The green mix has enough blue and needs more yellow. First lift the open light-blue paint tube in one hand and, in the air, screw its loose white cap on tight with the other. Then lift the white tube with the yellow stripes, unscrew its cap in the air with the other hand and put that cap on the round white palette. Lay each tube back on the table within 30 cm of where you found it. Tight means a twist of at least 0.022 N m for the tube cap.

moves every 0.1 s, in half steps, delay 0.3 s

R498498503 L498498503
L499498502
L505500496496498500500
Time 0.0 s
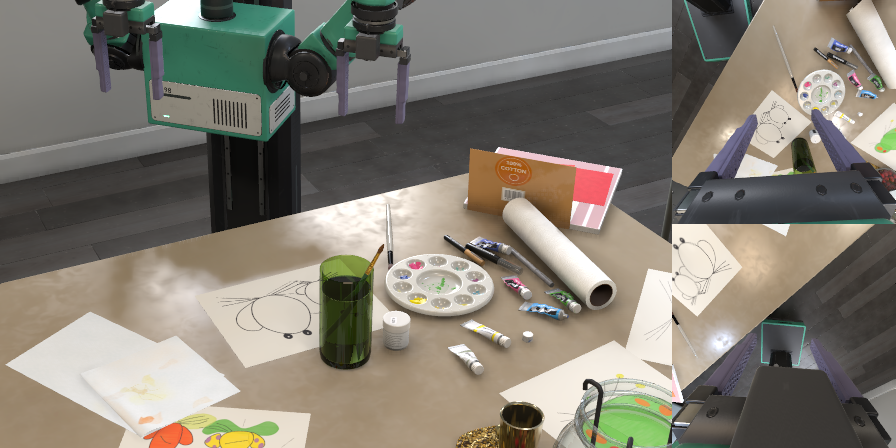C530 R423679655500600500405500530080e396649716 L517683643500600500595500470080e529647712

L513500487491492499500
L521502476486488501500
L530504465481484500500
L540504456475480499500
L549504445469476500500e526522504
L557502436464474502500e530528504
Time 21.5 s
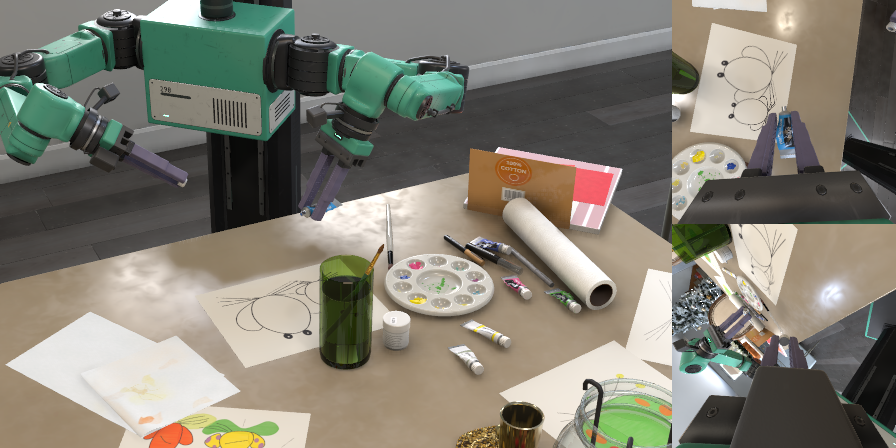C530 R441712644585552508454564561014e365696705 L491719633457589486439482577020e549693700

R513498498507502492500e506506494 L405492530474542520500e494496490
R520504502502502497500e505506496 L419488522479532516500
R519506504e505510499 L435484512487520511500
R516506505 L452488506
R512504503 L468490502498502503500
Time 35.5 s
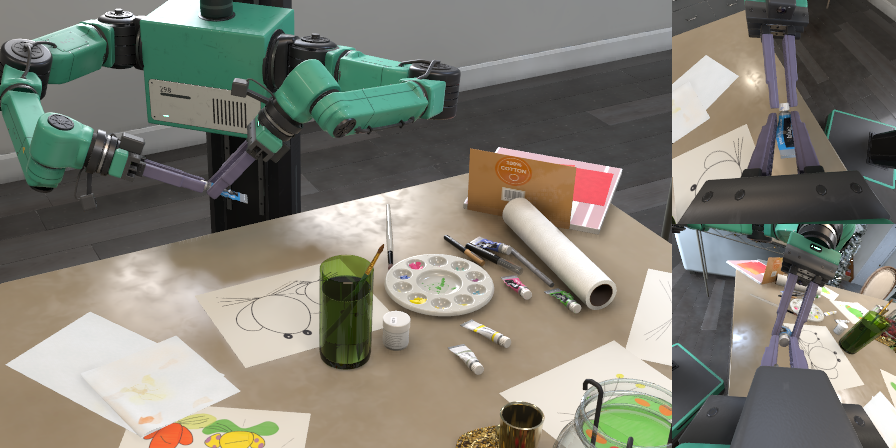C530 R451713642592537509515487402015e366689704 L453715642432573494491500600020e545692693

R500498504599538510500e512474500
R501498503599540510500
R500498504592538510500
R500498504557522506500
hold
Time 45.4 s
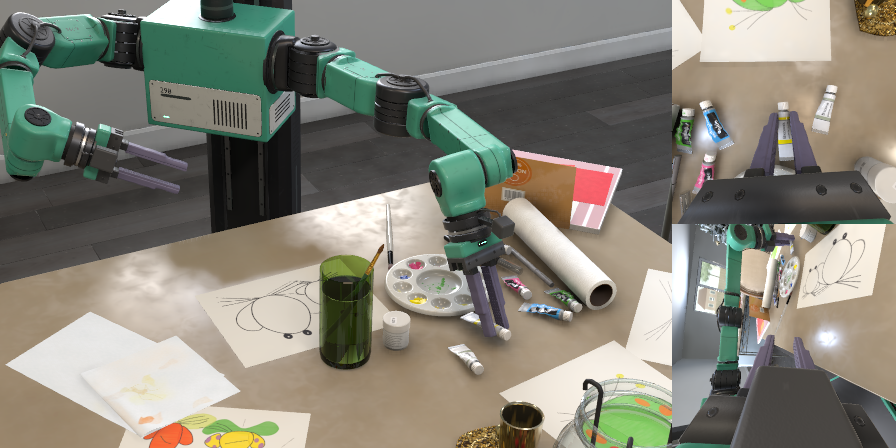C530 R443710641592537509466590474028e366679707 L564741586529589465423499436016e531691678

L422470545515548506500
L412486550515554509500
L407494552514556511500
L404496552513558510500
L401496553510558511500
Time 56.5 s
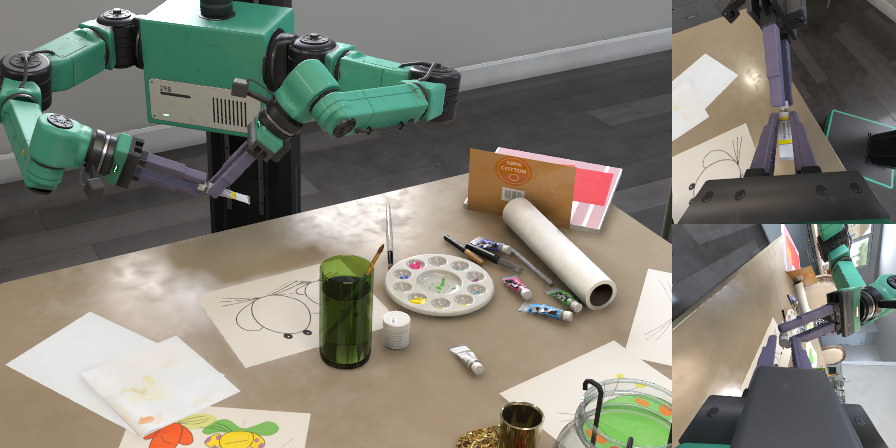C530 R451713642592537509538417458022e367695704 L454715642433574494490499600016e545693693

R500498504601540511500
R501498503602540509500
R499498502593538509500
R499498502557524506500
R498498503520508502500
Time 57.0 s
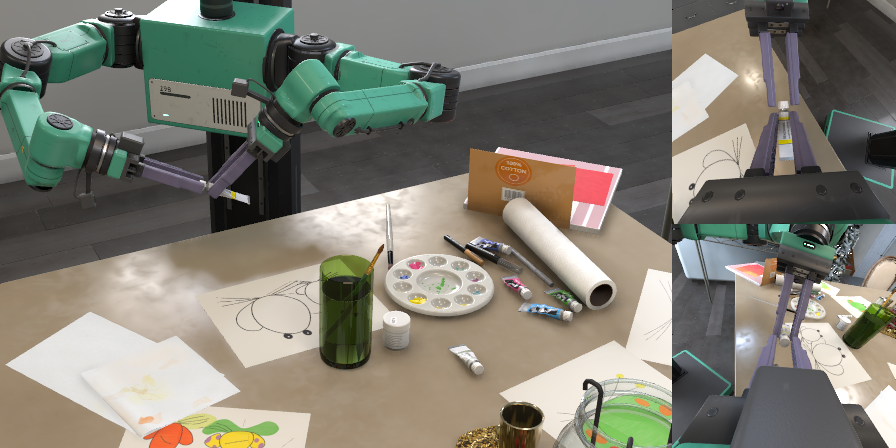C530 R451713642592538509512494401022e366689704 L454715642433574494490499600016e545693693

hold
R499498502500500500492
hold
R500498504498500499493
hold
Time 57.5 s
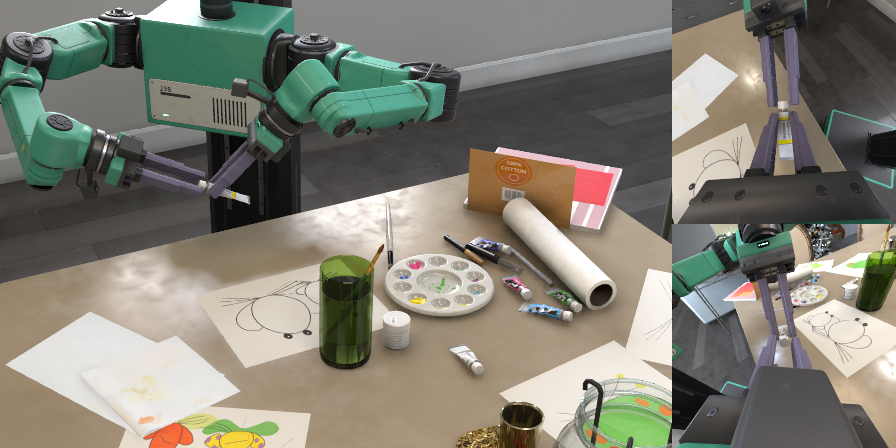C530 R450713642592537509497530405022e366687705 L454715642433574494490499600016e545693693

R498498503493496500494
R499498502458482496494e504506498
R501498503419466491500
R500500504401460490500
R498500503399460489500
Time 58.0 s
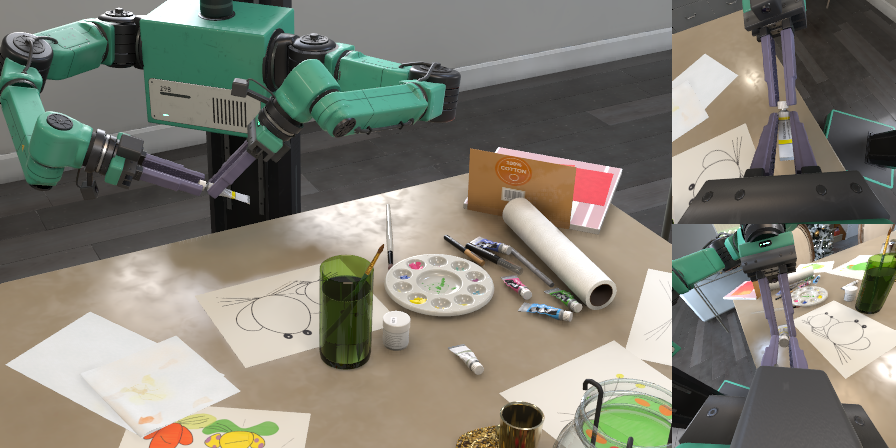C530 R450713642592538509500523403014e366687704 L454715642433574494490499600016e545693693

R498498503399460489500
R498498503399460489500e501516498
R501498503399458489500 Le498498499
R500500504398458491500
R499500502399460489500
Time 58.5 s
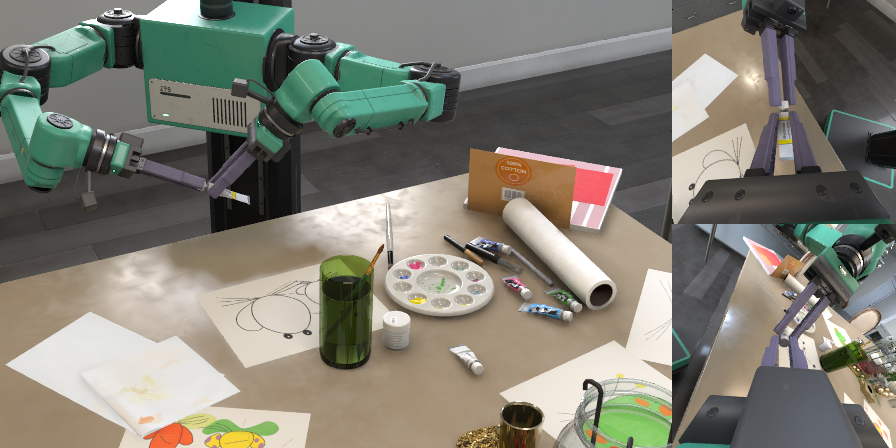C530 R450713642592538509532437430014e366692704 L454715642433574494490499600016e545693693

R498496503399460489500e501510498
R498498503399460489500
R500498504398458491500
R501500503398458491500
R499498502399458489500
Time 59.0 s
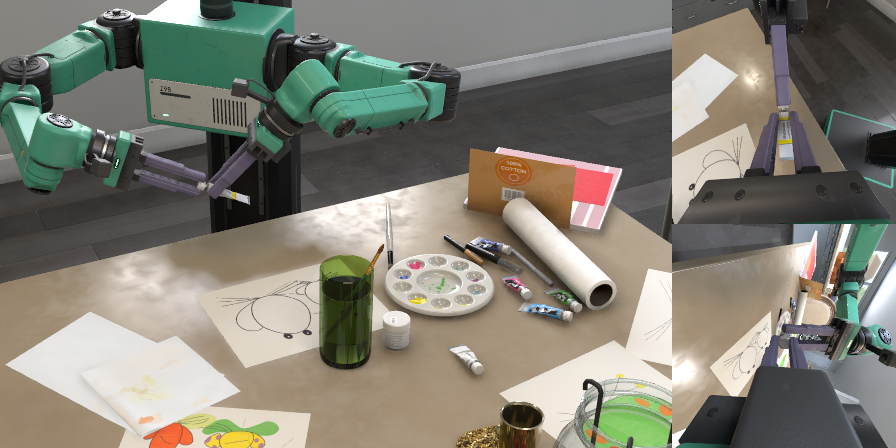C530 R450713642592537509534410525014e367697704 L454715642433574494490499600016e545693693

R499498502399460489500
R498498503399460489500
R498498503399458489500
R500498504399458489500
R501498503399460489500
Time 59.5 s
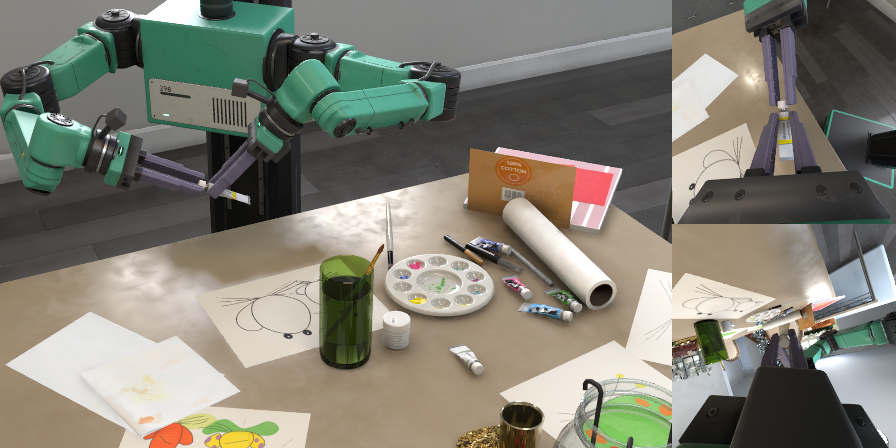C530 R450713642592538509502472596014e368701703 L454715642433574494490499600016e545693693

R501498503399460489500e505508499
R498498503398458491500
R498498503406462490500
R499498502441476493500
hold
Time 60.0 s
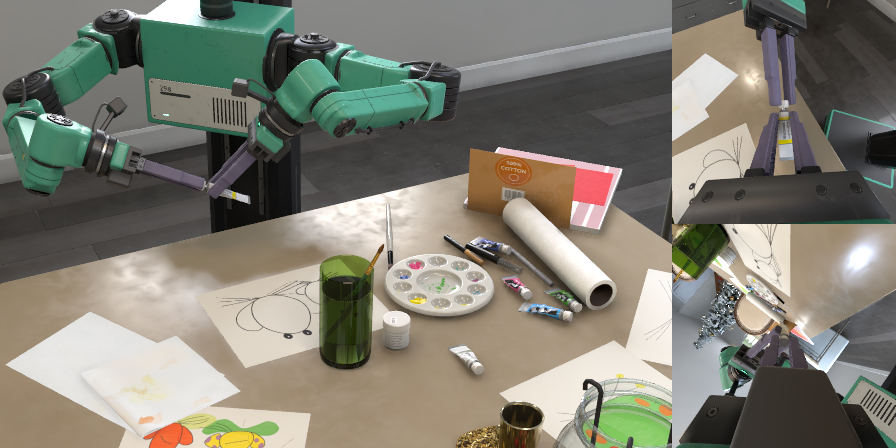C530 R450713642592537509468562572014e369705703 L454715642433574494490499600016e545692693

R498498503497498501500
R500498504
R498498503
R493496503
R487494502
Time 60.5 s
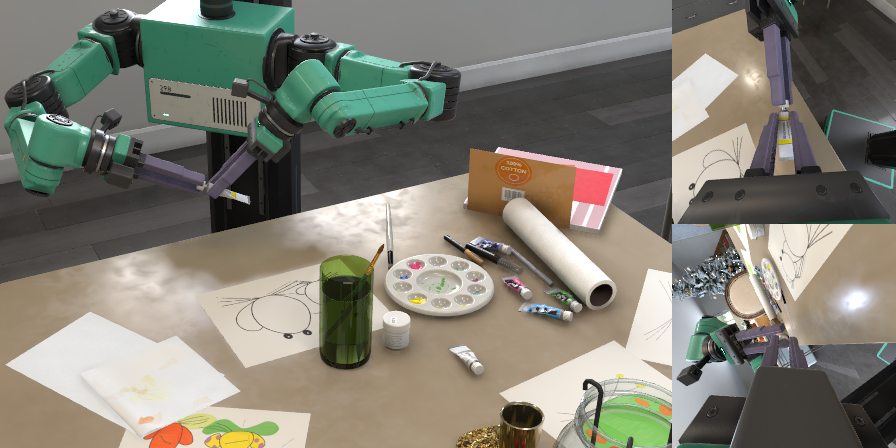C530 R450713642592537510462583540014e370706703 L454715642433574494490499600016e545692693

R478490501
R472488500 L502500504
R468488502498500503500 L520506505505492496500
R472492504494498510500 L543514502510482492500
R491504511488494521500 L567520493515470486500
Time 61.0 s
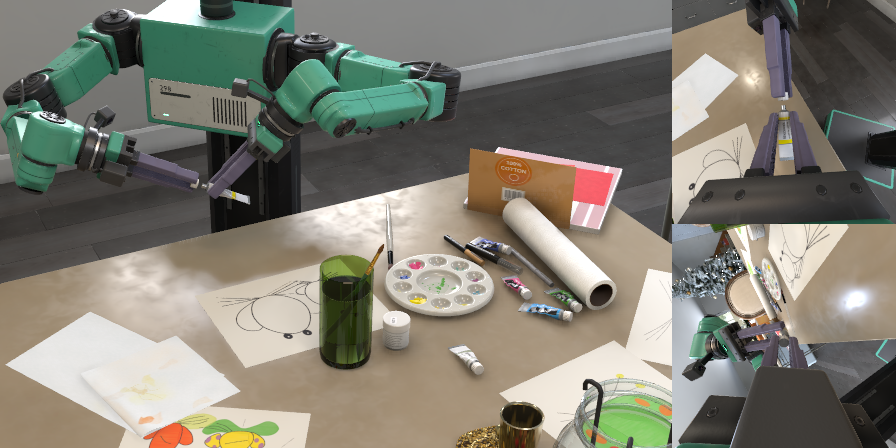C530 R447711642592537509462583540014e370706703 L454715642433574494490499600016e545692693

R512516514483492529500 L585522478520460482500
R526524518481492535500 L592518462523454481500
R530526520481490535500 L594514451521452480500
R530526520483488536500 L594512447518450481500
R530526520483488536500 L594510447516448481500
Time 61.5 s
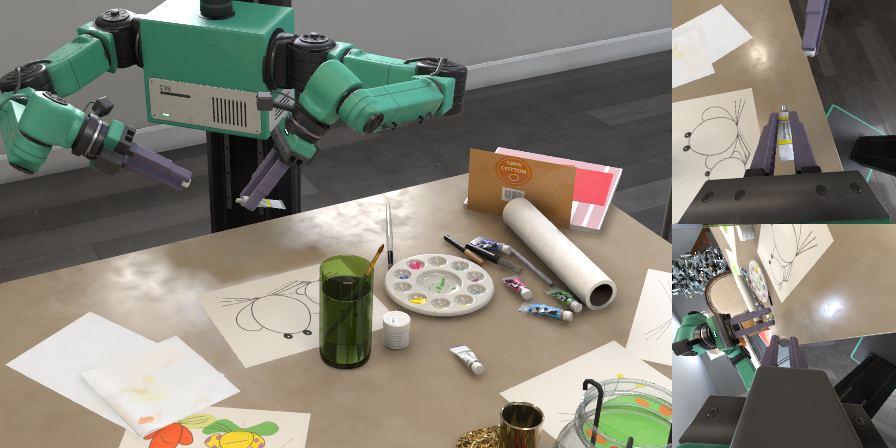C530 R445713644584554509446579530014e368701703 L470720639443581488464489593016e548693699

R530526520483488536500 L595508450513446482500
R530524520486486536500 L593508448510444483500
R528524519486486536500 L594508447507444484500
R528524519486484536500 L594508447507444484500
R528522519488484535500 L594508447505444484500
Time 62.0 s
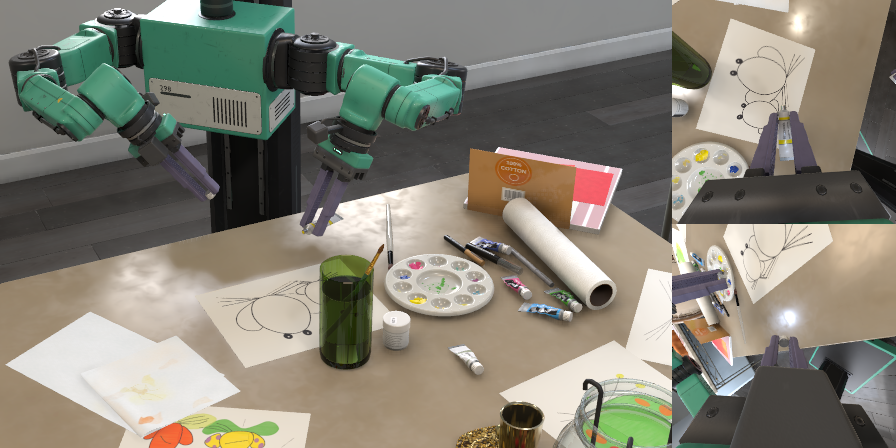C530 R454721648559580506420559511014e374692700 L497724624465591480423484562016e548692698

R528522519490484536500 L594508447499444486500
R528522519490484536500 L594508447497444486500
R527520521490484536500 L596506448497444486500
R522520518493484535500 L594506447494444487500
R517524515495484532500 L594506447491442488500
